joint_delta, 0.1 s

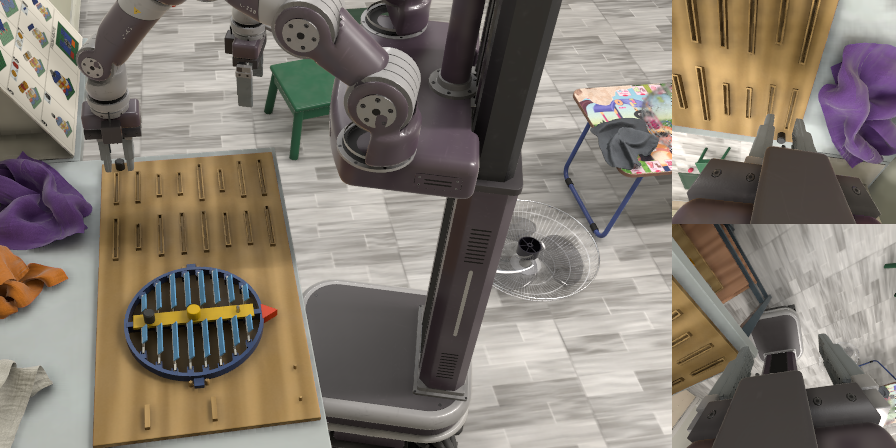R joints -16 19 26 123 0 13 16, 332 -113 89, 0 0 -100, 0 -100 0, 94. L joints -5 48 6 88 -1 37 113, 521 150 79, 1 1 -100, 96 29 1, 28. Torso joints 707. Base. Camera 45 1221 1072, 5 -70 -71, -99 -12 5

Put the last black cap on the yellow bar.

R500500500500502500498500 L454547483434507533540500 B500500500
